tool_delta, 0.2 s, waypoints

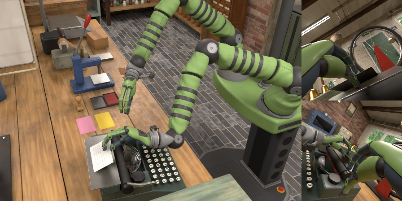R -102 762 1023, -16 79 -60, -20 -62 -76, 44, tips 15 11 146, 23 70 144, 6 70 143. L -151 767 797, -86 44 -25, 42 90 12, 16, tips 15 -26 146, 23 -57 143, 6 -57 144. Camera 945, 0 57 82, 100 0 0

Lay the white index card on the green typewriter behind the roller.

R499500501500499501501t500499500i500500500m500500500 L495504476500501500501t500501500i500500500
